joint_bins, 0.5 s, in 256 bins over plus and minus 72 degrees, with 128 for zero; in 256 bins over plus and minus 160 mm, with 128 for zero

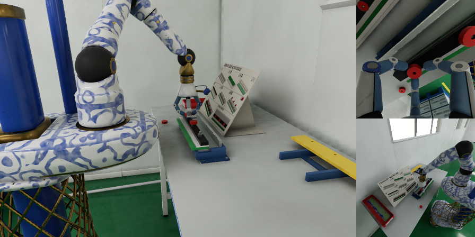R joints -73 44 -41 113 44 40 163, 385 274 74, 0 -1 -100, -93 -37 0, 35, tips 0 -26 132, 22 13 132, -22 11 132. Torso joints 575. Base. Camera 165 -772 406, 16 94 -30, 98 -18 -4

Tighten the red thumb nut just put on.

132 125 134 128 122 125 106 64 128 128 129 128 128 128 128 128 129 128 128 128 128
